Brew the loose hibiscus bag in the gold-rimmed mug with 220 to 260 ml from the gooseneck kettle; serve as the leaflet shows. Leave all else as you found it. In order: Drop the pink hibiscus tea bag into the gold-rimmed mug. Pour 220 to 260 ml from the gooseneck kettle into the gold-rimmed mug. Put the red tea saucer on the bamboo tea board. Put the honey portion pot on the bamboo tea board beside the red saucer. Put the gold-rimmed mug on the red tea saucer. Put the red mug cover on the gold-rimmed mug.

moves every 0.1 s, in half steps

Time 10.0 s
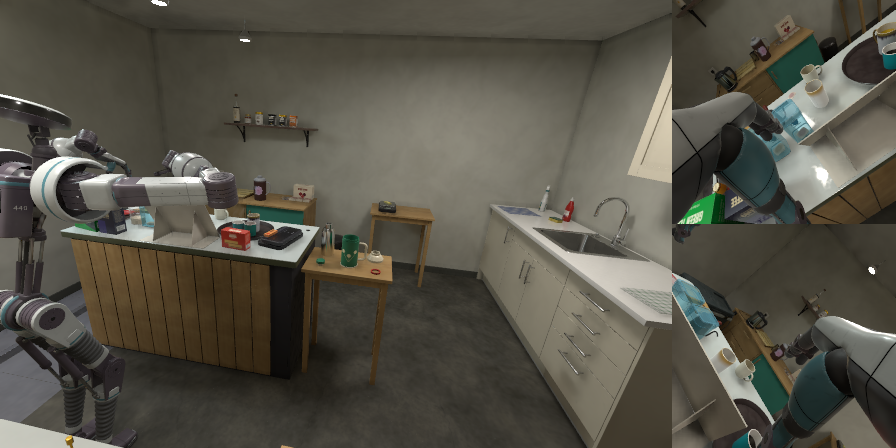C519 R307588651513585551466455583119t521486652i530630654m506630654e394566524 L202595662500600500473500404119t521514652i530370654m506370654e093592628

R517518477469534521500
R515514469469534519500
R516510463469536517500
R514510459469536517500
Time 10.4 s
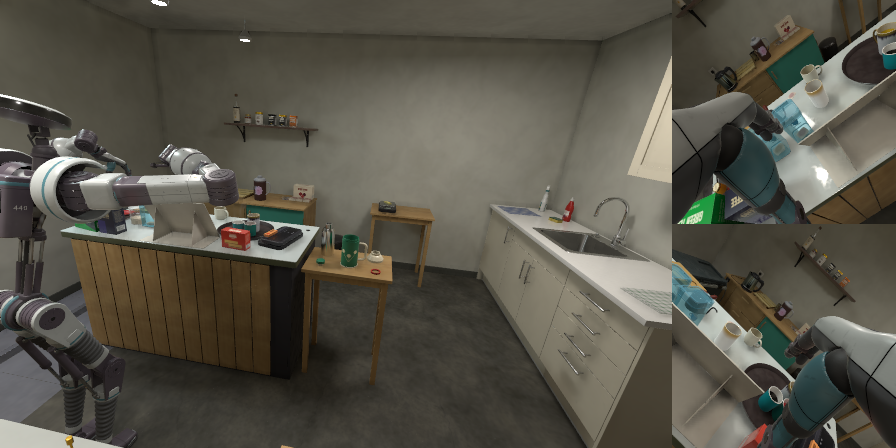C519 R310592644510595528494472596119t521486652i530630654m506630654e394564527 L202595662500600500473500404119t521514652i530370654m506370654e093592628

R514510457469536515500e495478518
R514510459469536515500
R514508461471534515500
R511508468475528511500
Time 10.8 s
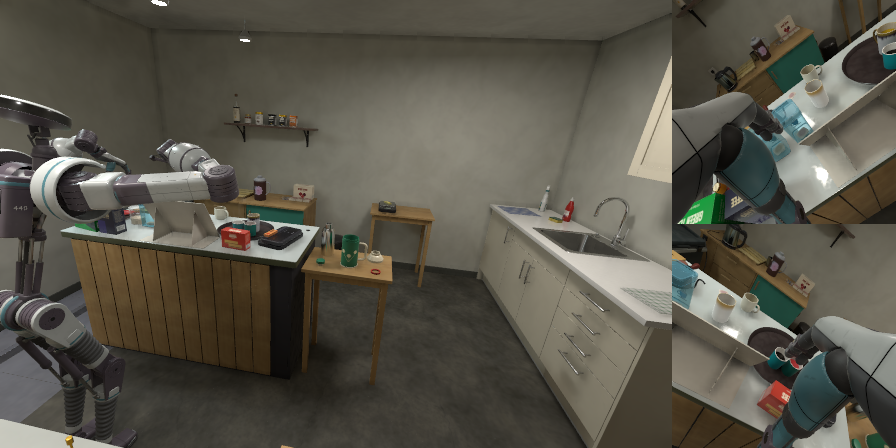C519 R313594634502600507520493598119t521486652i530630654m506630654e394561530 L202595662500600500473500404119t521514652i530370654m506370654e093593628

R509506476482520507500
R505502488490510504500
hold
hold
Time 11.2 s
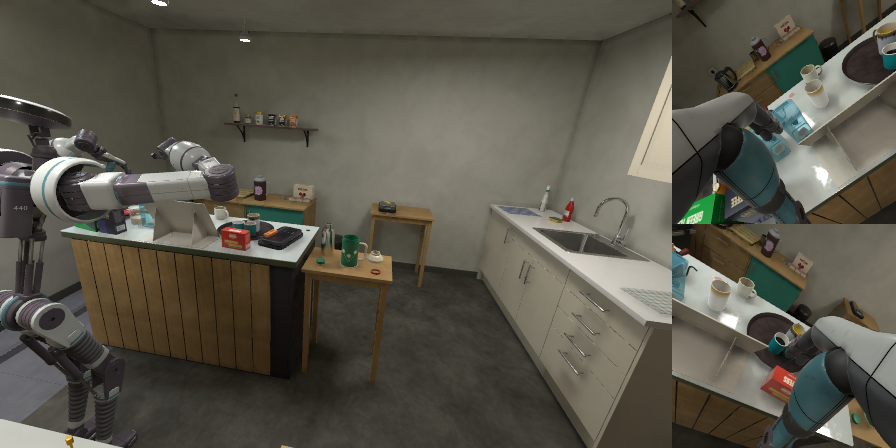C519 R313595631500600500526500596119t521486652i530630654m506630654e393560531 L202595662500600500473500404119t521514652i530370654m506370654e093593628

hold
hold
B503498496
B507495490
R502502502 B512492482
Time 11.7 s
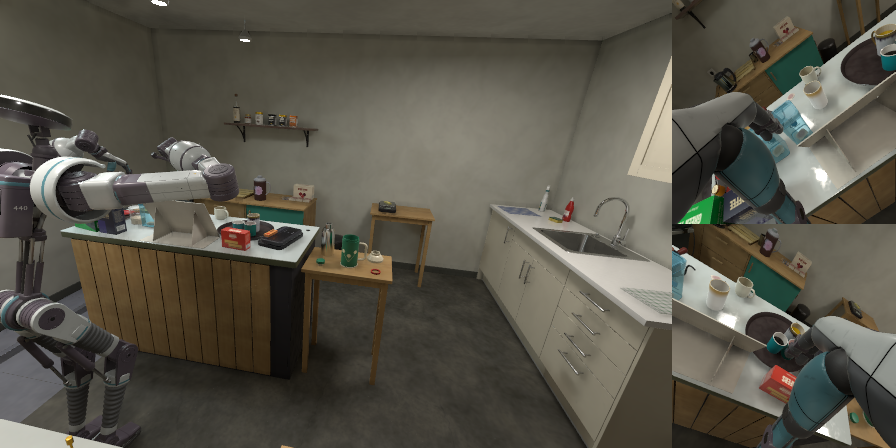C519 R315594631501600501527499596119t521486652i530630654m506630654e394560530 L204595663500600500472500404119t521514652i530370654m506370654e095593631

B518488474
B523484466
B528480459
B532477452
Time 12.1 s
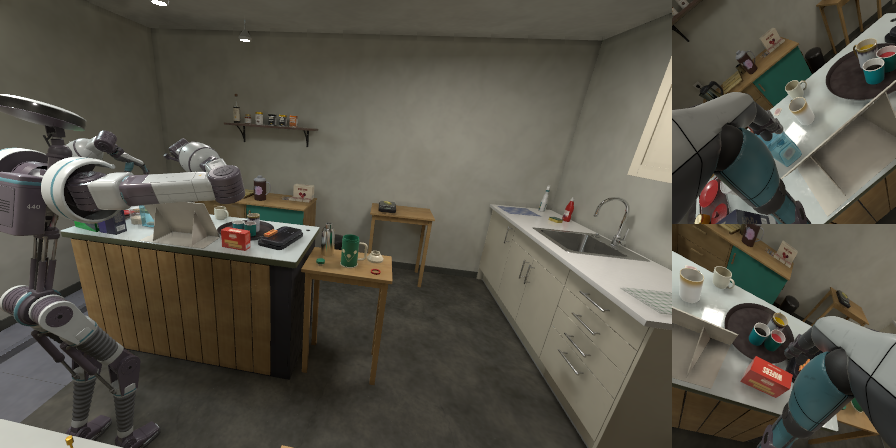C519 R334595629501600500536499593119t521486652i530630654m506630654e403560521 L226595671500600500464500407119t521514652i530370654m506370654e114593649

B537474446
B540471440
B543467435
B546465429
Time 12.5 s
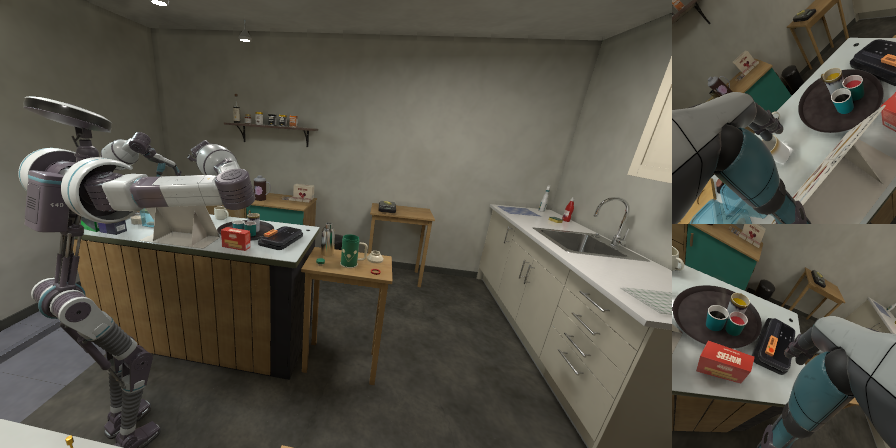C519 R366595621501600500551499586119t521486652i530630654m506630654e417560502 L268595680500600500448500414119t521514652i530370654m506370654e154593677

B550463425
B552461421
B554458418
B555457415
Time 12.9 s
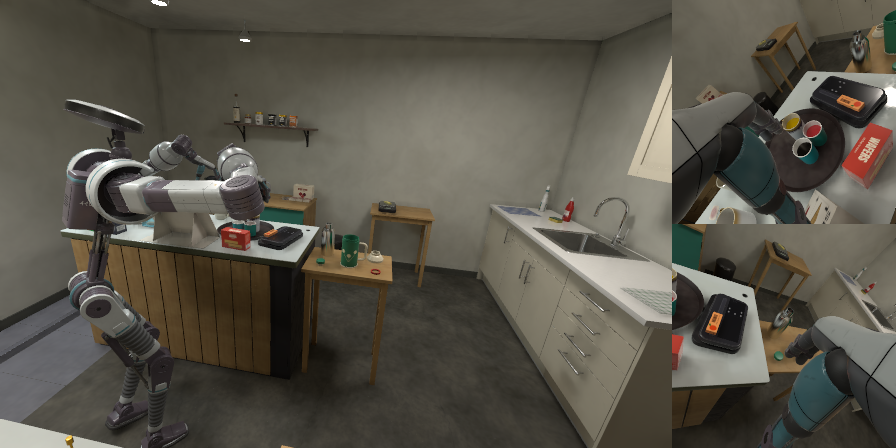C519 R408595601501600500569499572119t521486652i530630654m506630654e430560474 L325595681500600499430500428119t521514652i530370654m506370654e213593704

L502498496502500500500 B556456414
B557456413
B557456412
B557456412
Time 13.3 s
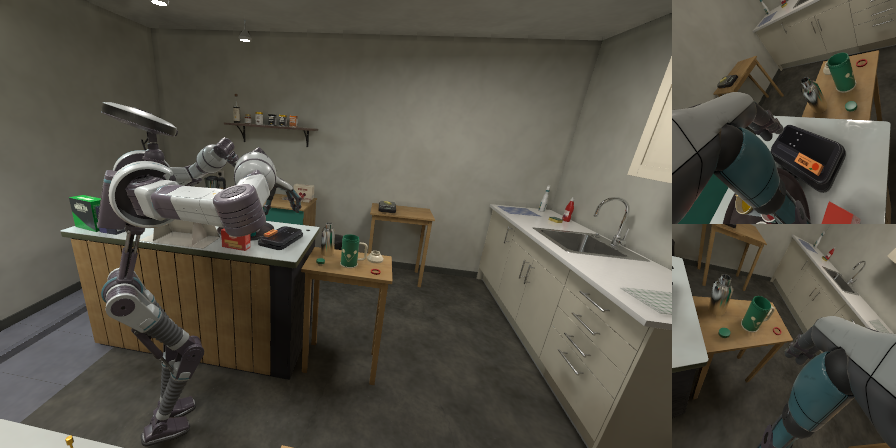C519 R447595569501600500585500552119t521486652i530630654m506630654e437560441 L387595667500600500415500448119t521514652i530370654m506370654e284593717

B557456414
B556457416
B554459418
B552460420
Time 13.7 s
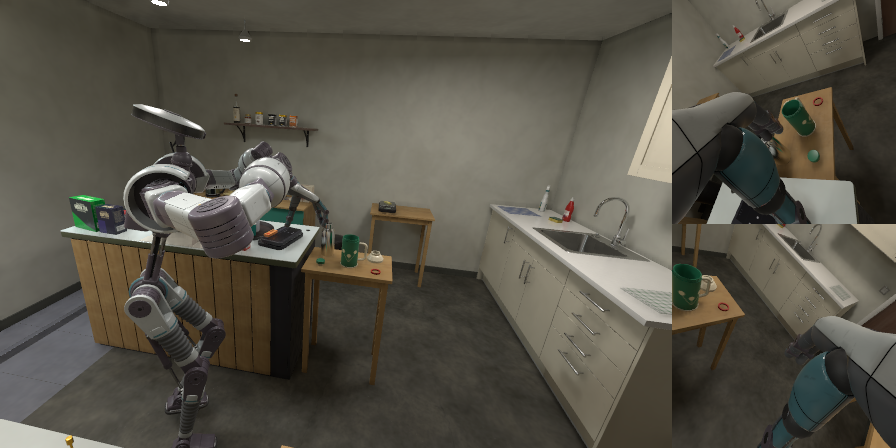C519 R477595529500600500595500530119t521486652i530630654m506630654e435560407 L443595639500600500405500470119t521514652i530370654m506370654e355593712

B549462424
B547465429
B544468434
B540471439
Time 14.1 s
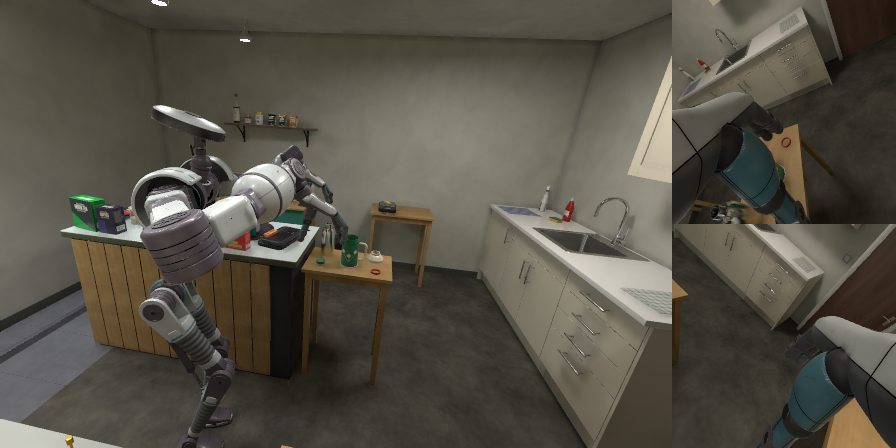C519 R493595490500600500600500509119t521486652i530630654m506630654e427560380 L483595604500600500400500491119t521514652i530370654m506370654e412592695

B536473445
B532477452
B528480459
B523484466
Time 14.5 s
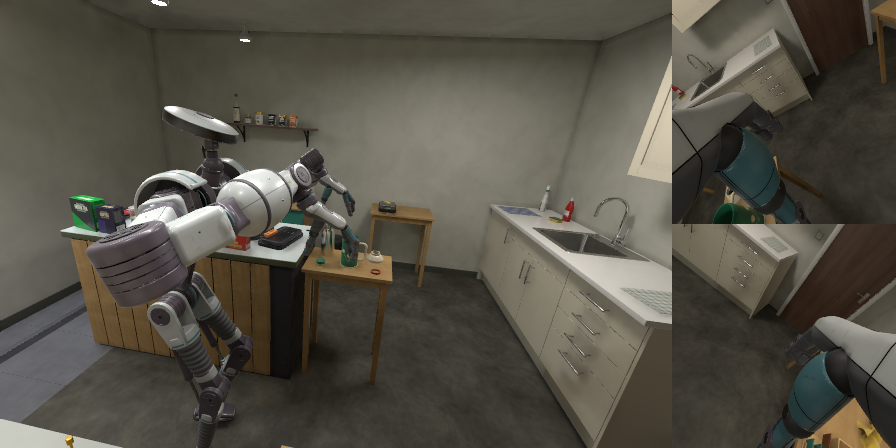C519 R500595461500600500600500495119t521486652i530630654m506630654e418560362 L506595576500600501400500505119t521514652i530370654m506370654e449593676

R496498504 B519487473
B514491480
B508495488
hold
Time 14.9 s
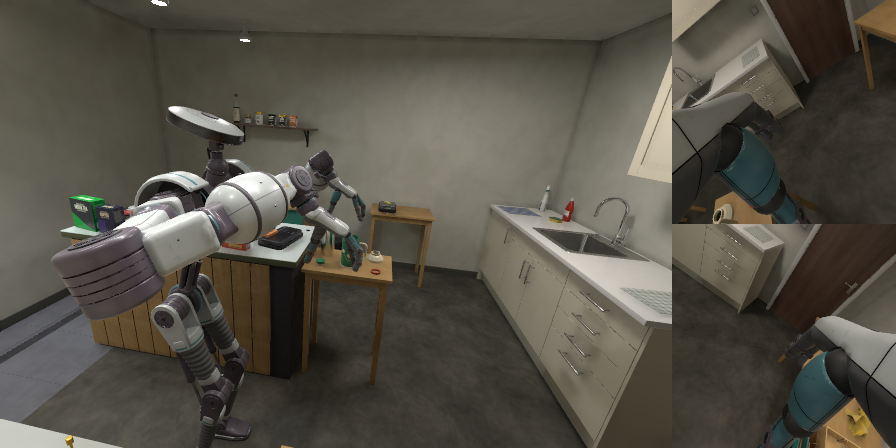C519 R501595449500600500599500489119t521486652i530630654m506630654e413560355 L514595563500600501401500512119t521514652i530370654m506370654e464593666

hold
hold
hold
hold
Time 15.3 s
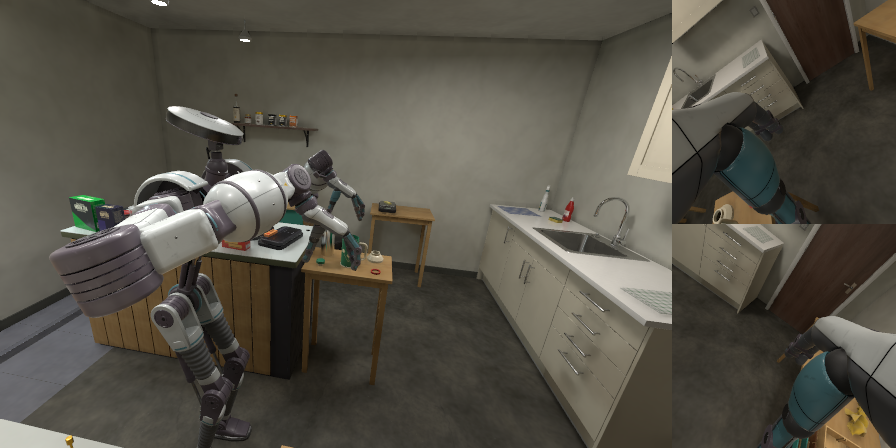C519 R500595450501600500599499489119t521486652i530630654m506630654e413560355 L513595564500600500401500512119t521514652i530370654m506370654e464592667

hold
hold
hold
hold
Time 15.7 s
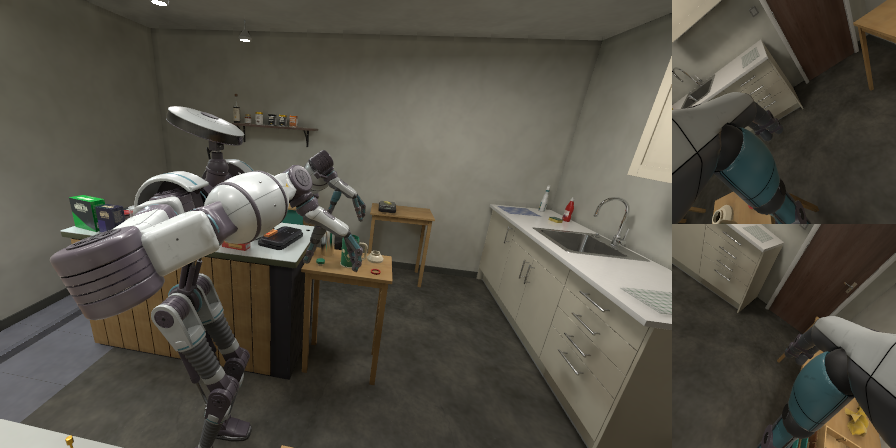C519 R501595449500600500599500489119t521486652i530630654m506630654e413560355 L514595563500600500401500512119t521514652i530370654m506370654e464593666

hold
hold
B503500500
B508501500
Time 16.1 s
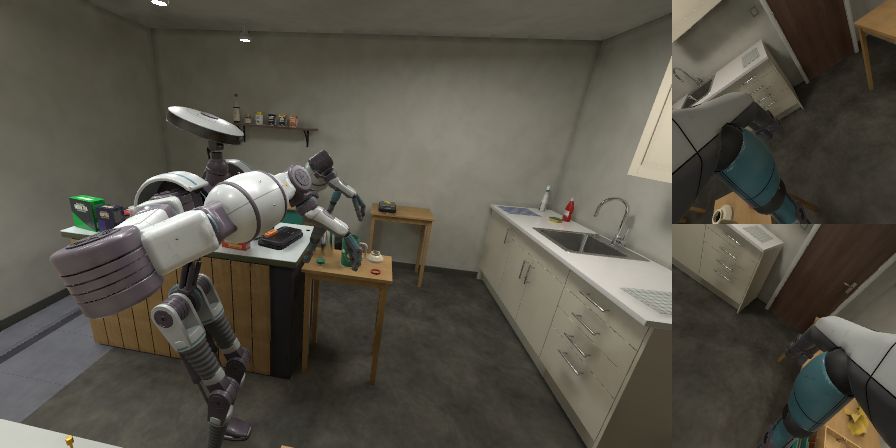C519 R501595449501600500599499489119t521486652i530630654m506630654e414560355 L514595563500600500401500512119t521514652i530370654m506370654e464593666

B516501499
B524502499
B532503499
B540503498
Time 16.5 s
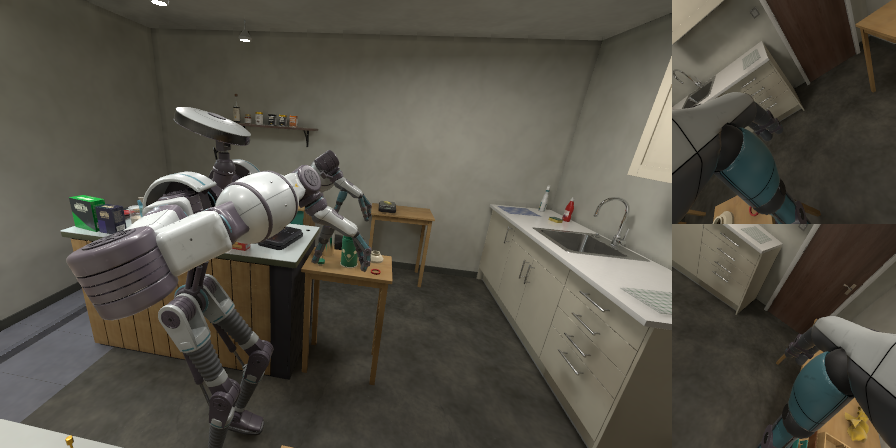C519 R509595449501600500599499489119t521486652i530630654m506630654e422560354 L522595563501600500401501512119t521514652i530370654m506370654e473593666

B546503498
B552504498
B557505498
B562505497
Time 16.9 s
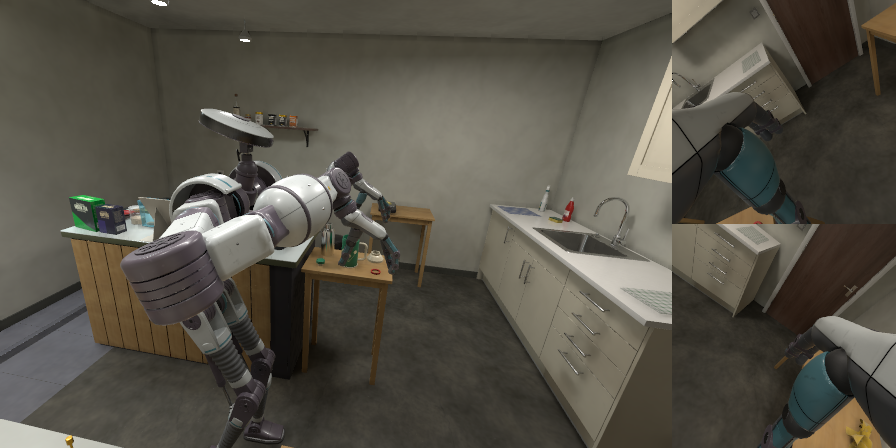C519 R530595447501600500599499488119t521486652i530630654m506630654e442560353 L544595561500600500401500512119t521514652i530370654m506370654e496593665

B566505497
B570506497
B573506497
B574506497
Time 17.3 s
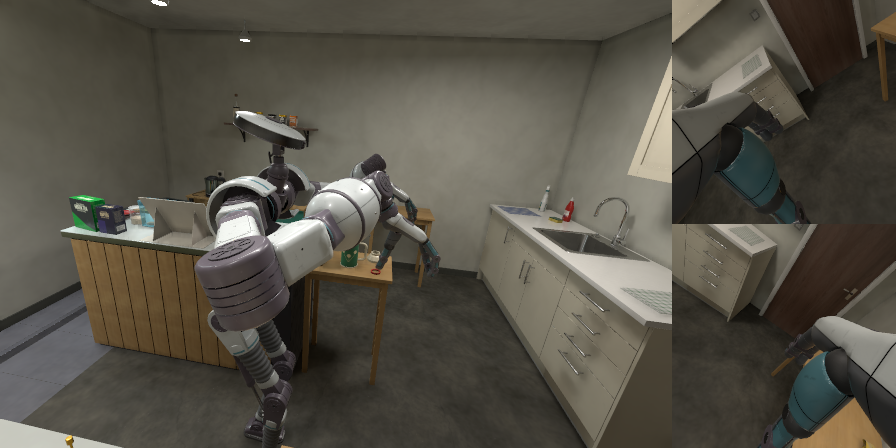C519 R558595445501600500599499487119t521486652i530630654m506630654e470560352 L574595559500600500401500513119t521514652i530370654m506370654e526593663

B574506497
B574506497
B574506497
B572506497
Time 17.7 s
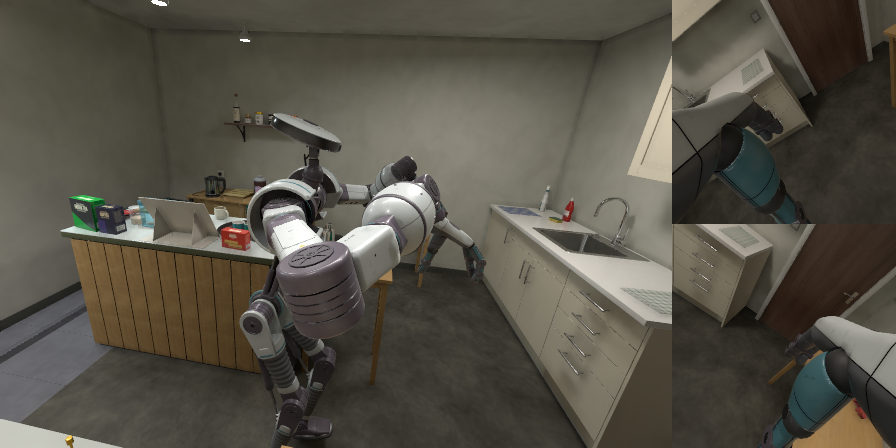C519 R589595442501600500599499486119t521486652i530630654m506630654e499560350 L605595556500600500401500514119t521514652i530370654m506370654e558593660

B570505497
B566505497
B562505498
B556505498
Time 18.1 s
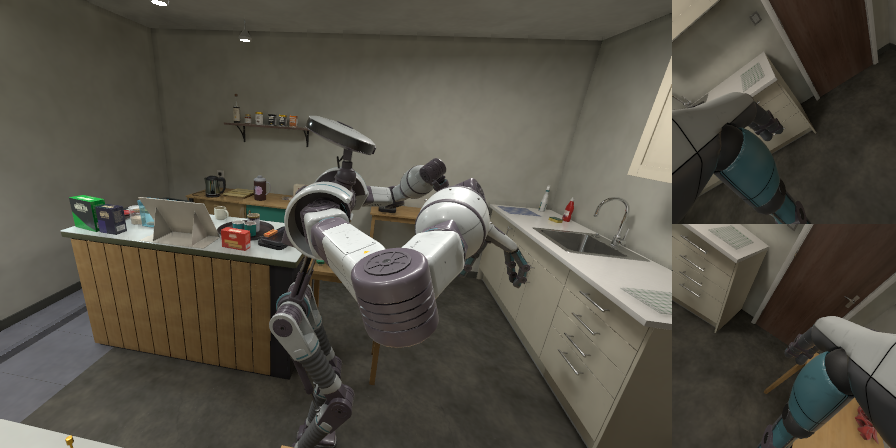C519 R617595439500600500599500485119t521486652i530630654m506630654e526560348 L634595553500600500401500515119t521514652i530370654m506370654e587593658

B551504498
B545504498
B538503498
B531502499
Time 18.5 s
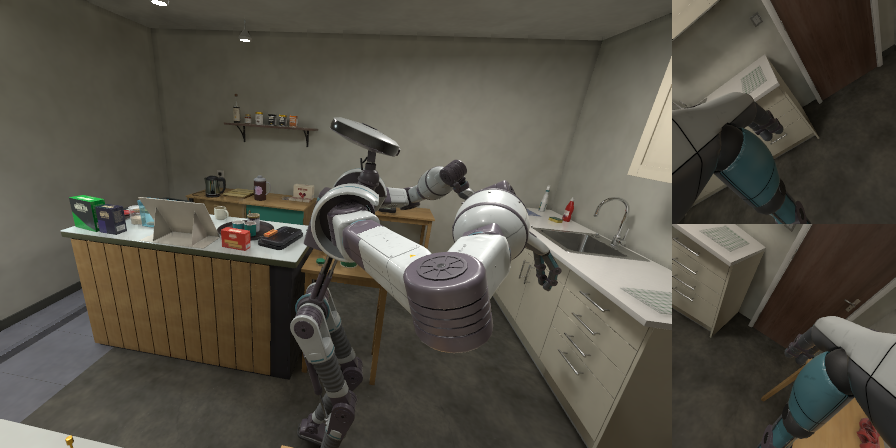C519 R636595437500600500599500485119t521486652i530630654m506630654e544560346 L653595551500600500401500516119t521514652i530370654m506370654e607593656

B524502499
B516502499
B508501499
B503500501
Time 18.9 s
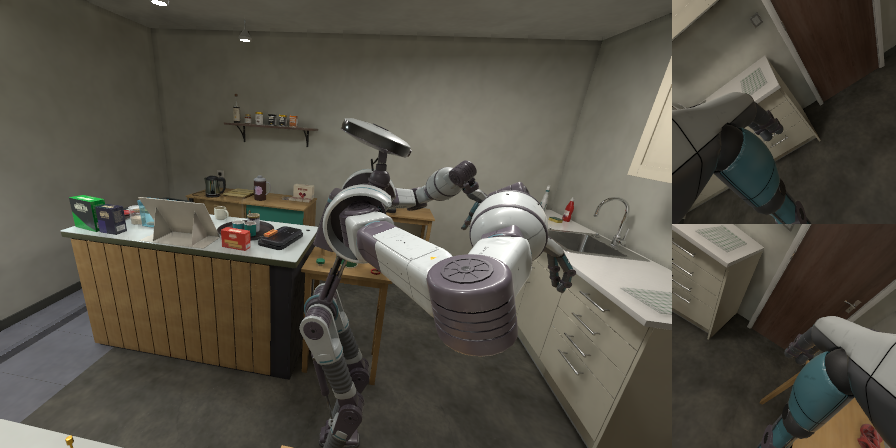C519 R643595436500600500599500485119t521486652i530630654m506630654e551560346 L661595550500600500401500516119t521514652i530370654m506370654e615593655

B504500504
B509500508
B514500512
B519500515
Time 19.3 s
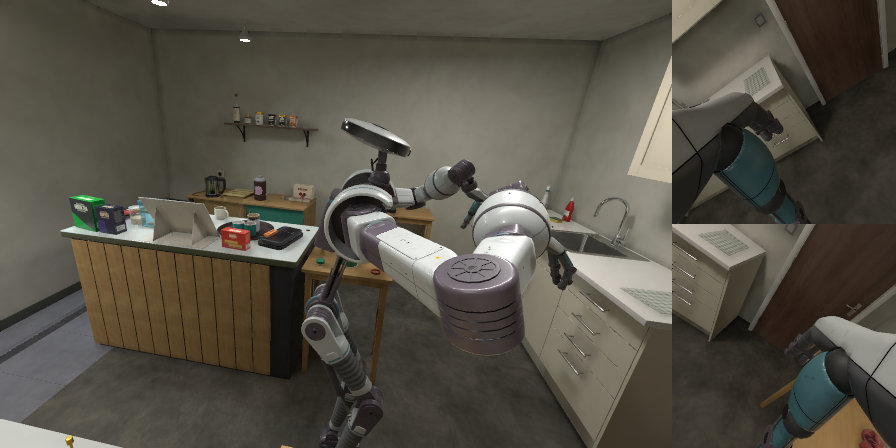C519 R646595438501600500599499487119t521486652i530630654m506630654e558560346 L661594552501600500401501514119t521514652i530370654m506370654e615592657

B524500518
B529500522
B532501526
B536501529
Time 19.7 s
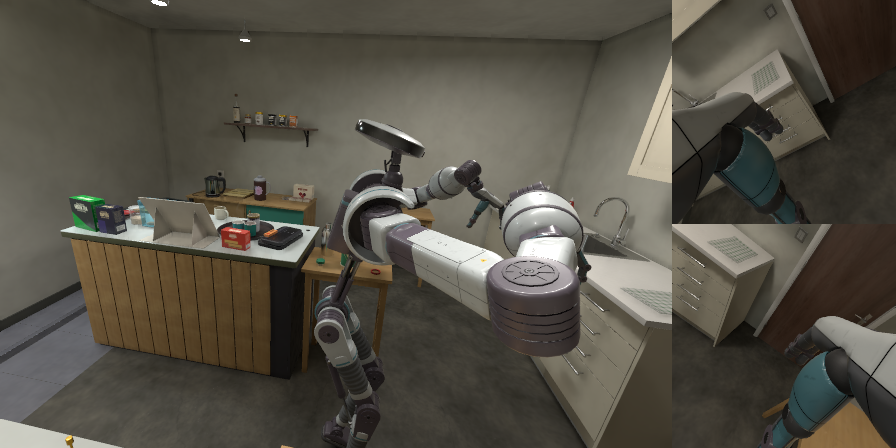C519 R662595445501600500600499493119t521486652i530630654m506630654e579560347 L671595560500600500400500508119t521514652i530370654m506370654e617593661

B540501532
B544502536
B548502539
B551502541
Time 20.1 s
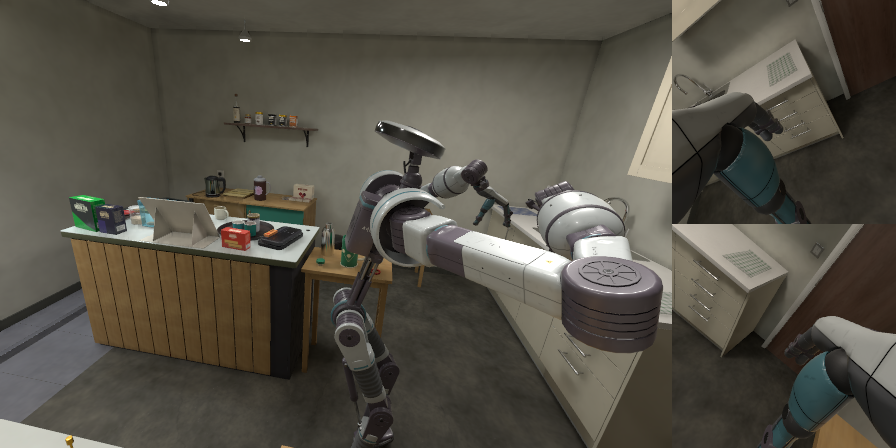C519 R686595458501600500600499503119t521486652i530630654m506630654e614560352 L683595573500600500400500497119t521514652i530370654m506370654e620593668

B555502544
B558503547
B561503549
B564503551
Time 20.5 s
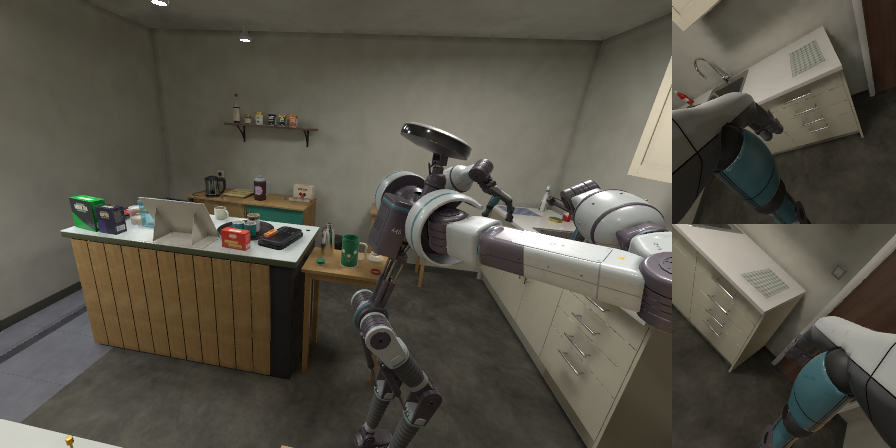C519 R716595478501600500599499516119t521486652i530630654m506630654e658560364 L698595592500600500401500484119t521514652i530370654m506370654e622593678

B567503554
B569503556
B571504558
B573504559
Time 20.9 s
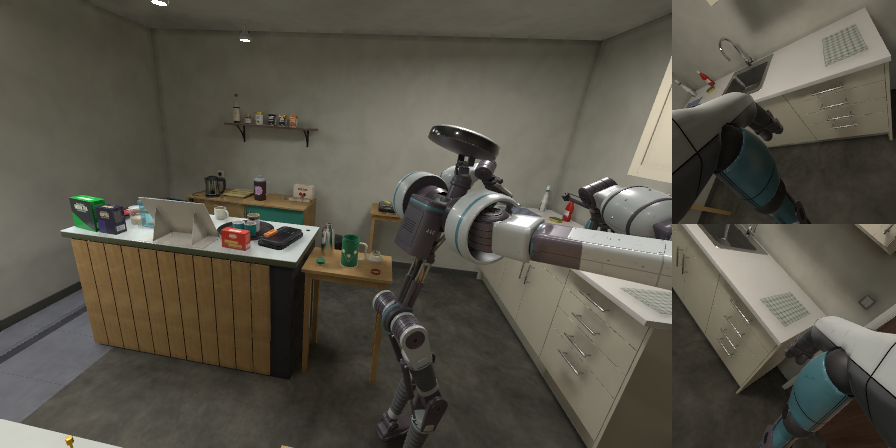C519 R748595508500600500595500532119t521486652i530630654m506630654e709560386 L712595617500600500405500469119t521514652i530370654m506370654e623593689

B574504560
B576504561
B577504562
B578505563
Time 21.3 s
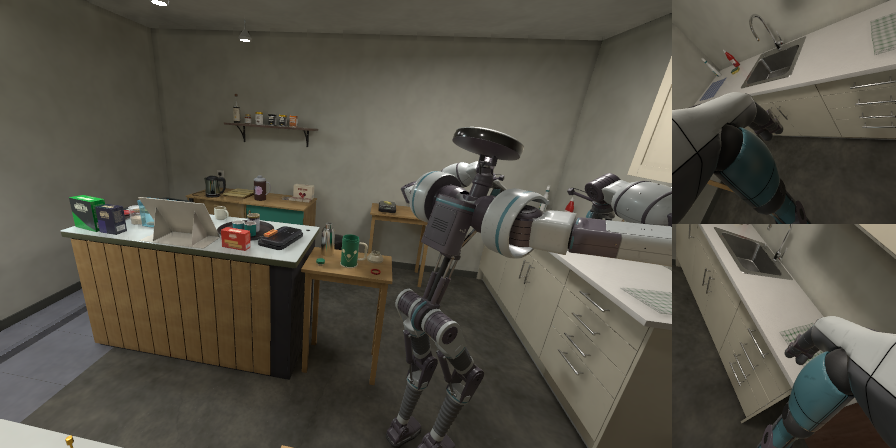C519 R778595546500600500588500548119t521486652i530630654m506630654e761560419 L723595647500600500412500452119t521514652i530370654m506370654e622593703

B578505564
B579505564
B579504564
B579504563
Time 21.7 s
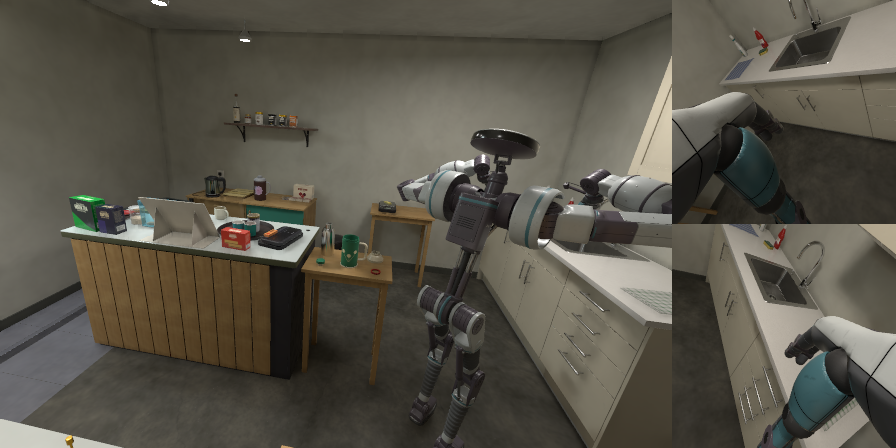C519 R800595591500600500577500563119t521486652i530630654m506630654e807560463 L727595680500600500422500437119t521514652i530370654m506370654e619593716

B578504563
B578505563
B577505562
B575504561
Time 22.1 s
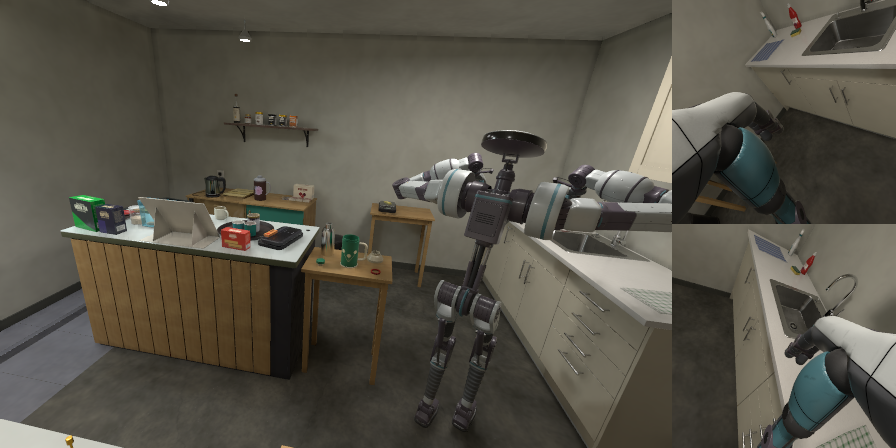C519 R814595638500600500565500576119t521486652i530630654m506630654e844560513 L727595713500600500435500424119t521514652i530370654m506370654e613593729

B573504559
B572504558
B570503556
B567503555
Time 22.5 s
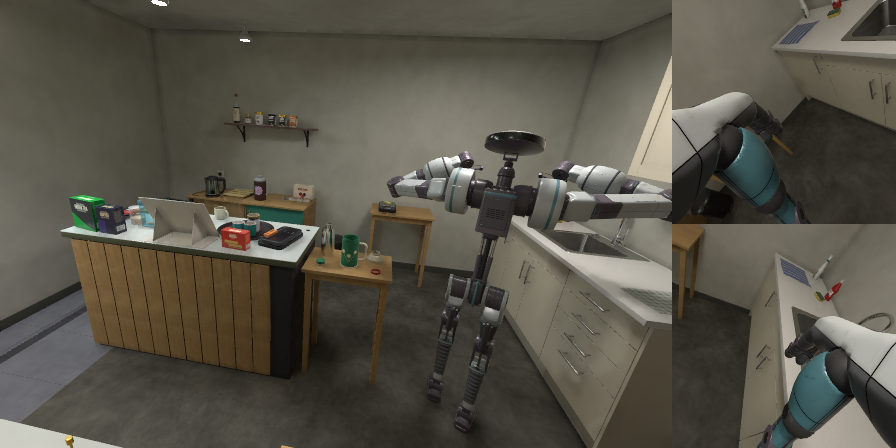C519 R819595684500600500551500586119t521486652i530630654m506630654e870560566 L720595742500600500449500414119t521514652i530370654m506370654e606593739

B565503553
B562503550
B559503547
B556502545
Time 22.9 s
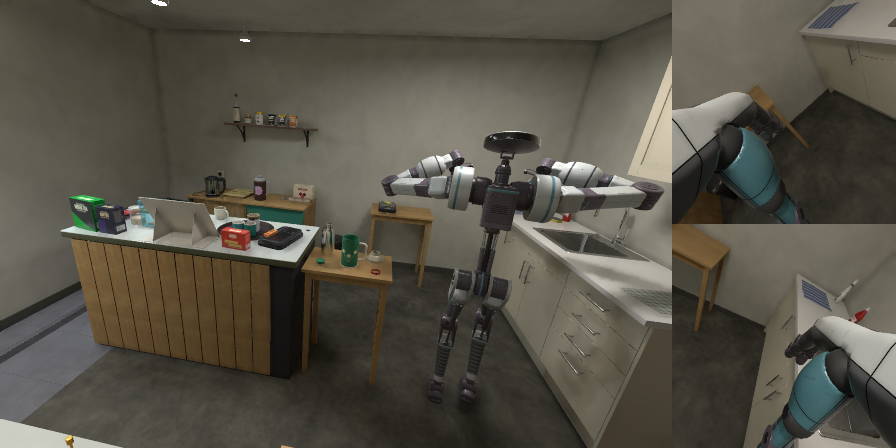C519 R817595724500600500538500593119t521486652i530630654m506630654e884560614 L711595767500600500462500407119t521514652i530370654m506370654e598593747

B553502543
B550502540
B546502537
B542501534
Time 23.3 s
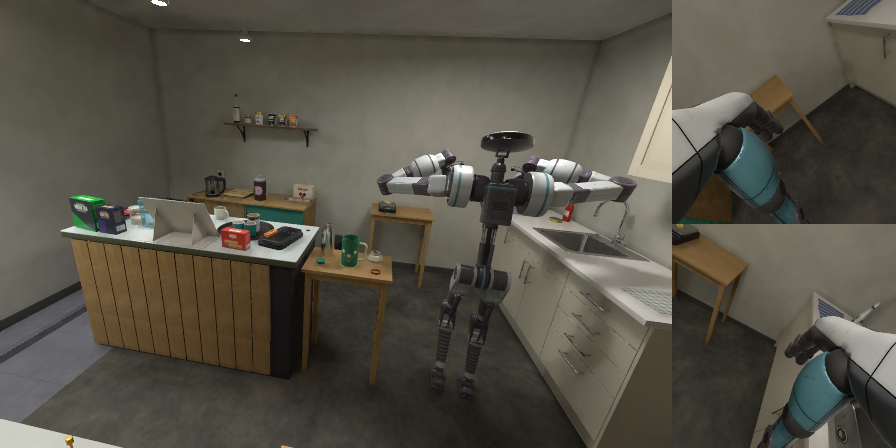C519 R811595755500600500526500596119t521486652i530630654m506630654e891560655 L700595786500600500473500404119t521514652i530370654m506370654e591593752

B537501530
B533501527
B529500524
B525500520
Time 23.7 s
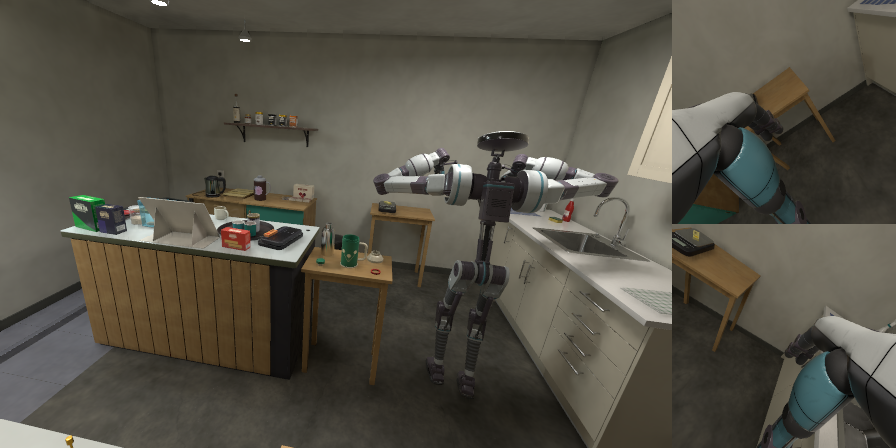C519 R805595776500600500519500598119t521486652i530630654m506630654e893560682 L692595798500600500481500402119t521514652i530370654m506370654e586593755

B521500516
B516500513
B511500510
B507500506
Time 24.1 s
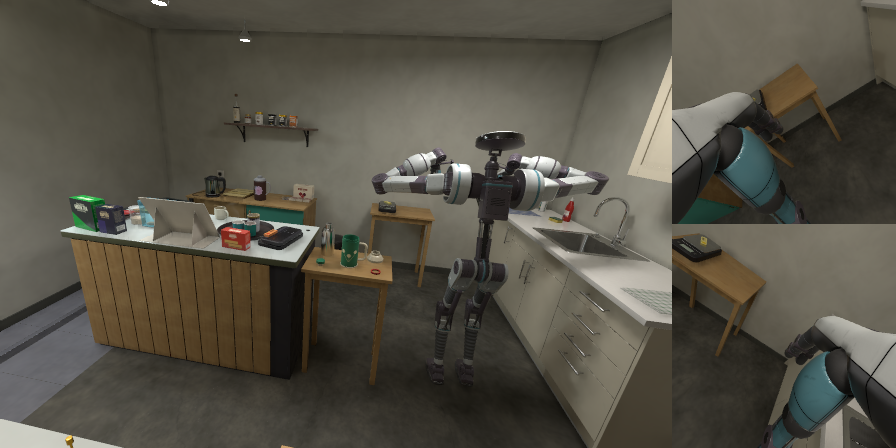C519 R802595787500600500515500599119t521486652i530630654m506630654e893560696 L688595804500600500485500401119t521514652i530370654m506370654e583593757

hold
B503500502
B506500505
B512501509
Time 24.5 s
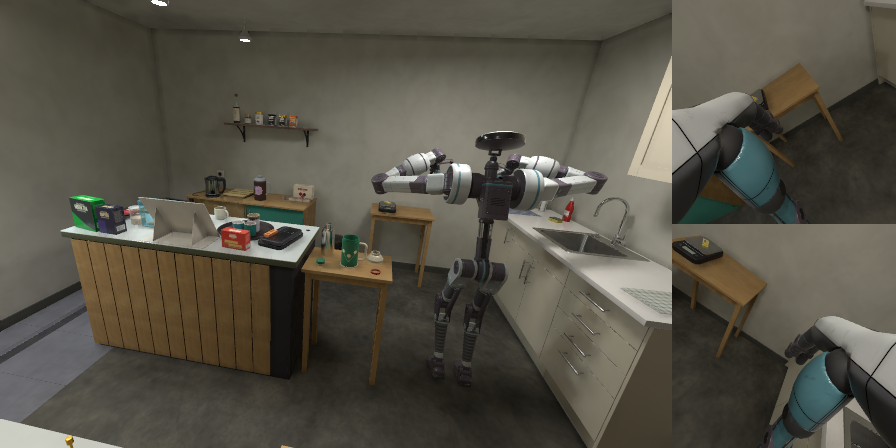C519 R801595788500600501514499599119t521486652i530630654m506630654e893560699 L687594804500600500486500401119t521514652i530370654m506370654e582593757

B517501513
B522501517
B526501521
B530501524
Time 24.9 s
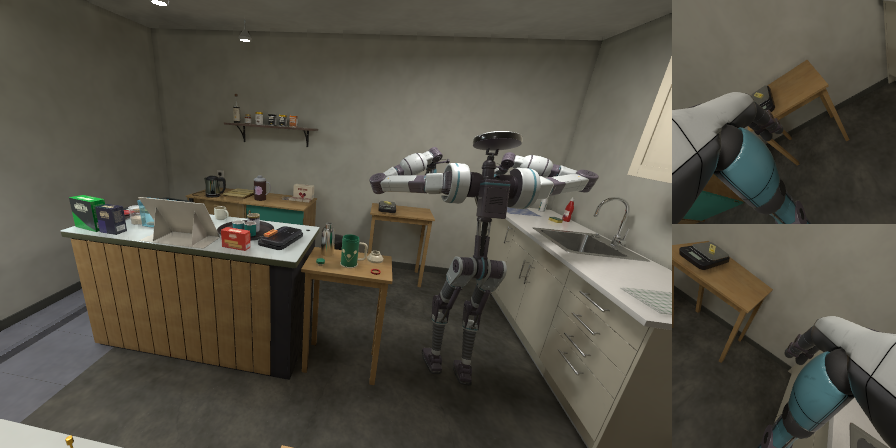C519 R795595800500600501509499600119t521486652i530630654m506630654e892560716 L681595811500600500491500400119t521514652i530370654m506370654e579593759

B534501527
B538502530
B542502534
B546503537
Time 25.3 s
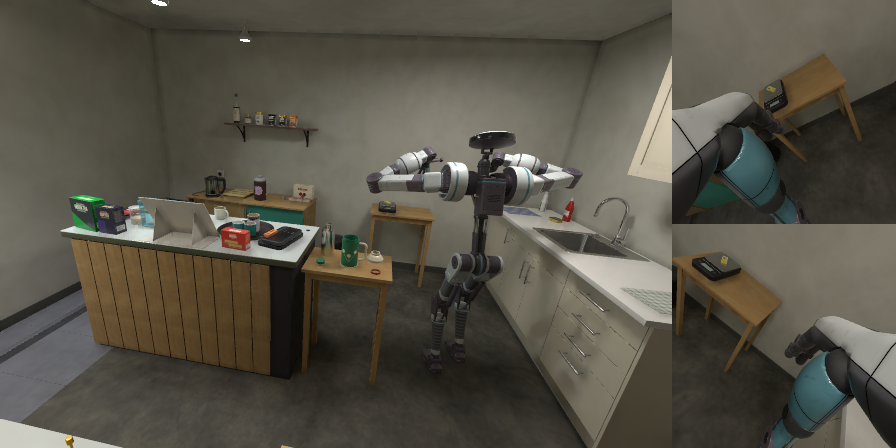C519 R785595821500600501500499600119t521486652i530630654m506630654e888560745 L670595822500600500499500400119t521514652i530370654m506370654e573593761

B549503540
B553503542
B556503545
B560504548
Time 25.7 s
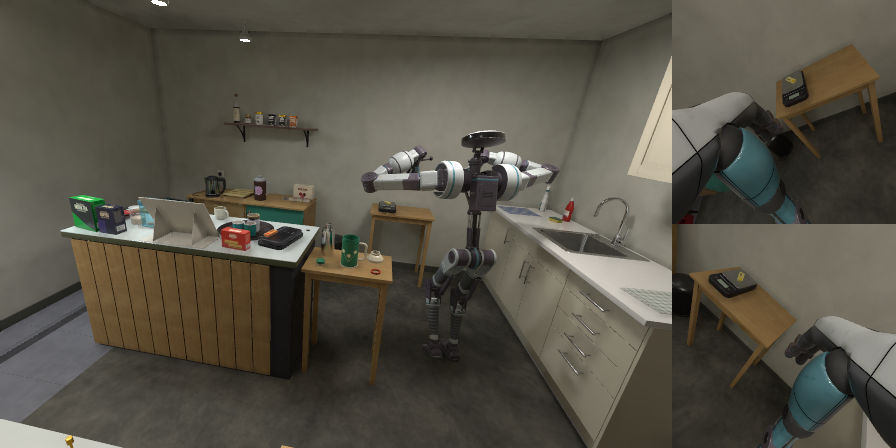C519 R767595849500600501488499599119t521486652i530630654m506630654e879560786 L653595836500600500511500401119t521514652i530370654m506370654e564593764

B563504550
B565504552
B567505554
B570506556
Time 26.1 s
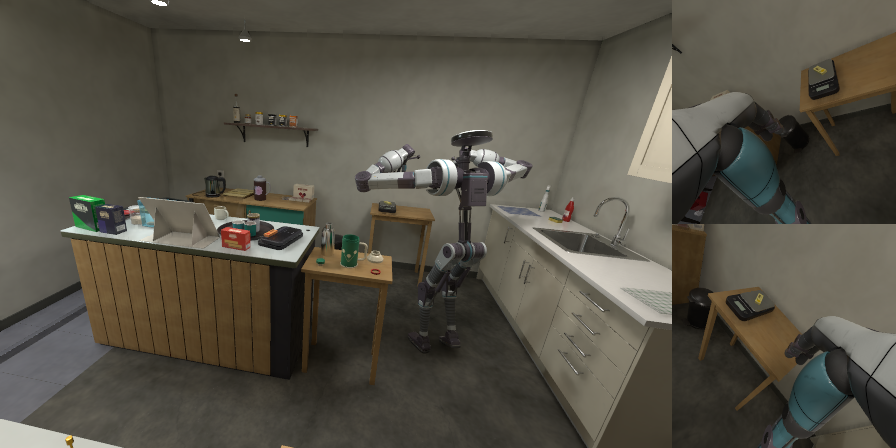C519 R740595881500600500474500596119t521486652i530630654m506630654e860560835 L629595851500600500526500403119t521514652i530370654m506370654e552593766

B572506558
B574505559
B575505560
B577506561
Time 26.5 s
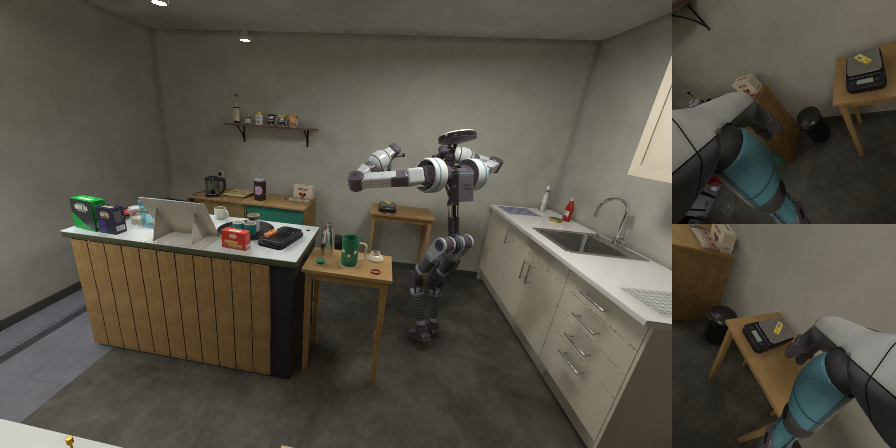C519 R704595911500600500458500591119t521486652i530630654m506630654e830560886 L600595862500600500542500409119t521514652i530370654m506370654e538593766

B578506562
B578506563
B578506563
B579507563
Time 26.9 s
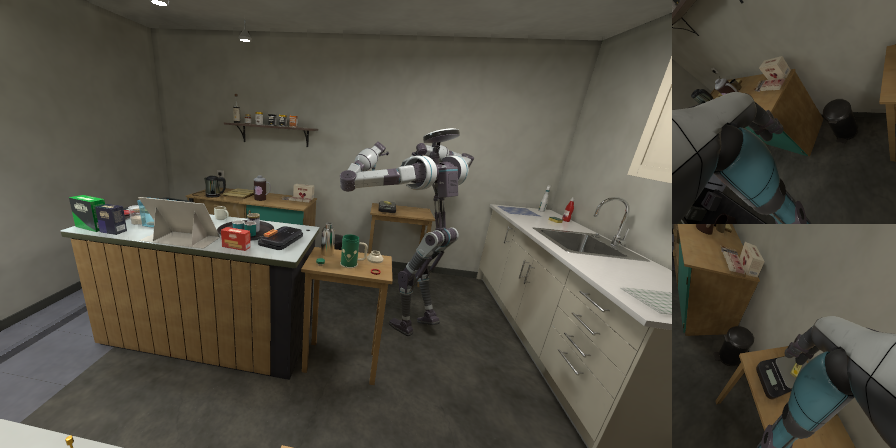C519 R661595936500600500442500581119t521486652i530630654m506630654e789560934 L567595869500600500558500418119t521514652i530370654m506370654e524593763

B579506563
B578506563
B578506563
B577506562
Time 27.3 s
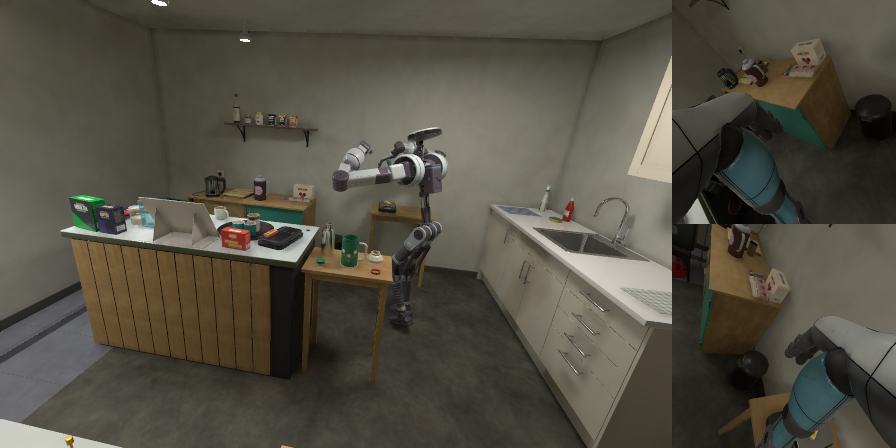C519 R614595953500600500428500569119t521486652i530630654m506630654e740560974 L534595870500600500572500430119t521514652i530370654m506370654e511593758

B576506561
B574506560
B573506558
B571505557
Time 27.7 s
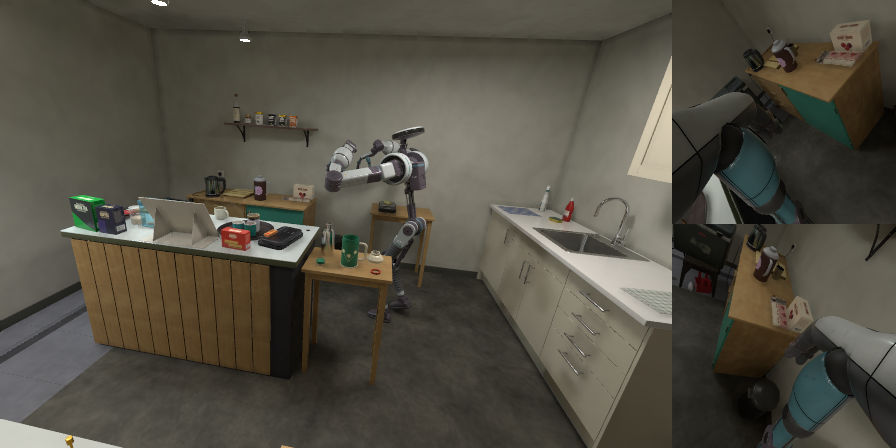C519 R567595960500600500417500556119t521486652i530630654m506630654e687560999 L502595865500600500583500444119t521514652i530370654m506370654e499593750

B569505555
B566504553
B563504551
B560504549
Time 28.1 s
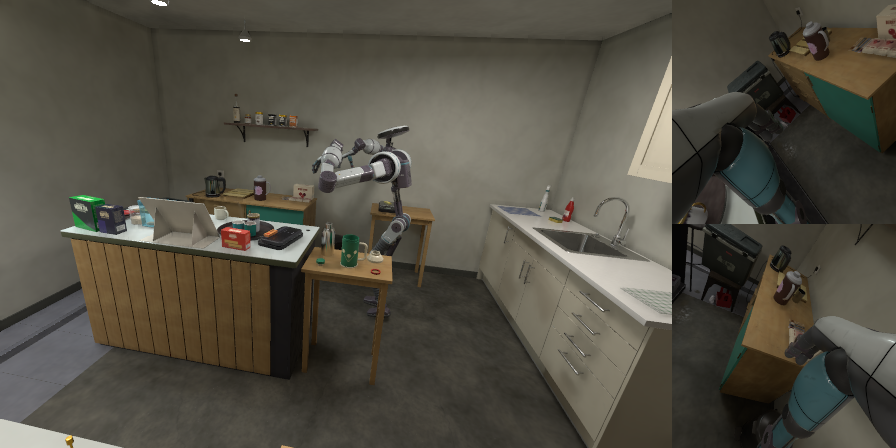C519 R524595960500600500409500542119t521486652i530630654m506630654e637560999 L475595856500600500590500457119t521514652i530370654m506370654e490593742

B558504546
B555503543
B551503541
B547503538
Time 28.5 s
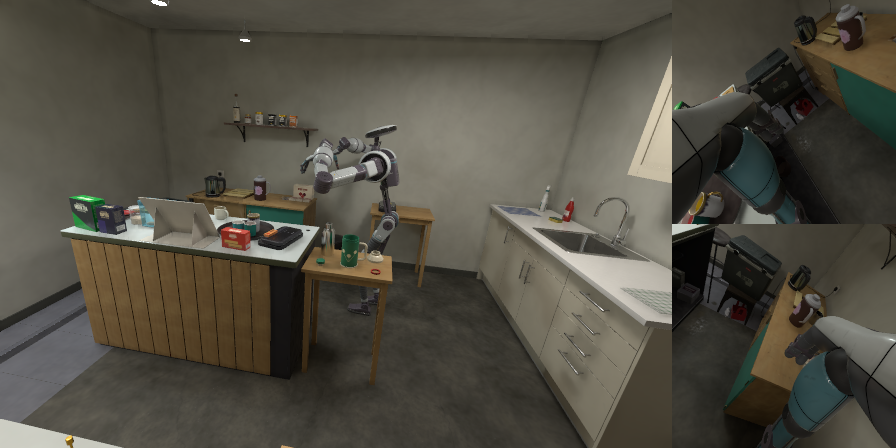C519 R489595955500600500405500530119t521486652i530630654m506630654e593560999 L454595845500600500595500469119t521514652i530370654m506370654e483593734

B544502535
B540502532
B535501529
B531501525
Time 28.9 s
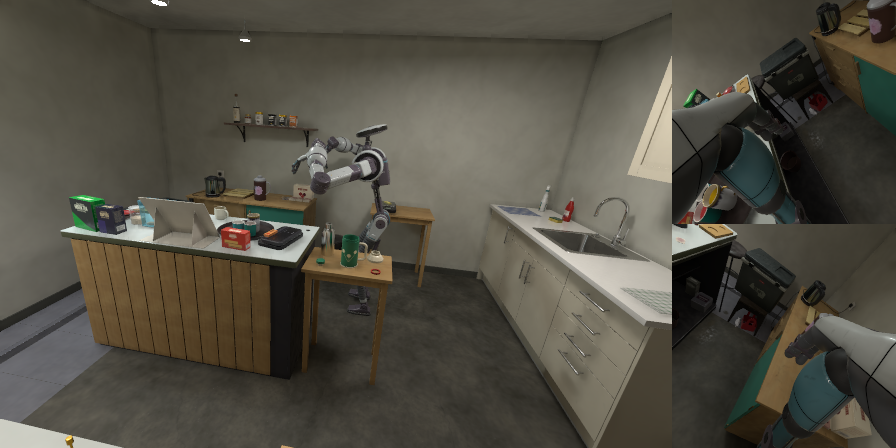C519 R464595948500600500402500521119t521486652i530630654m506630654e560560999 L439595836500600500598500479119t521514652i530370654m506370654e479593728

B527501521
B523501518
B518501515
B514500511
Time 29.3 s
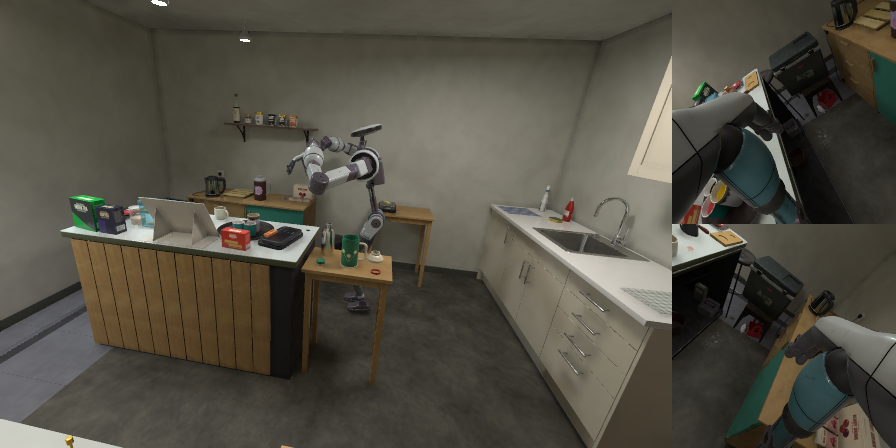C519 R450595943500600500401500516119t521486652i530630654m506630654e541560999 L431595830500600500599500484119t521514652i530370654m506370654e477593724

B509500507
B505500504
B504500506
B508498514
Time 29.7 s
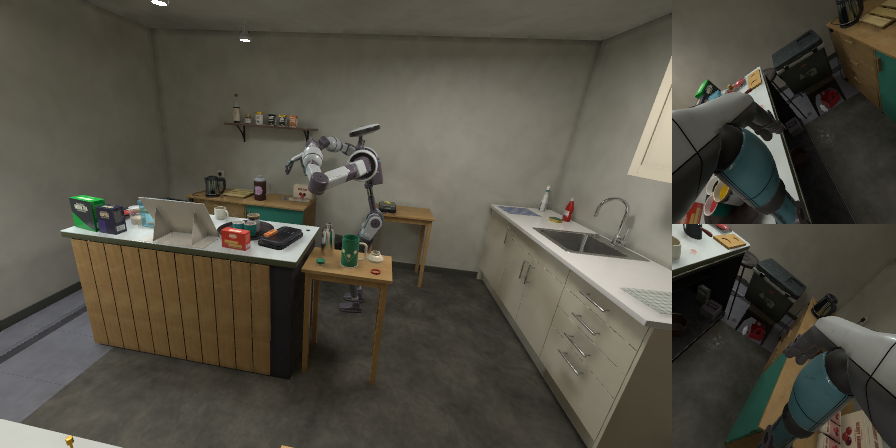C519 R446595942500600500401500514119t521486652i530630654m506630654e535560999 L429595828500600500599500486119t521514652i530370654m506370654e476593723

B516497528
B525496542
B532495554
B538495564
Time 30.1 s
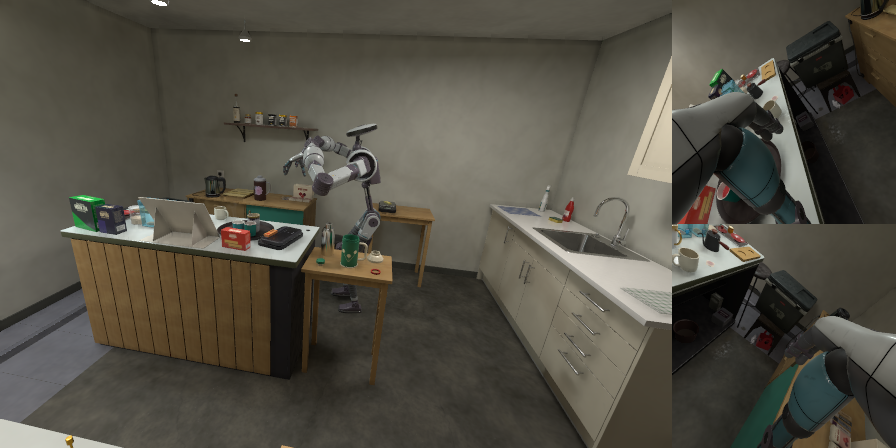C519 R430595931499600500400499503119t521486652i530630654m506630654e509560999 L426595815499600500600501497119t521514652i530370654m506370654e484593717

B542494571
B544494576
B545494578
B545495578
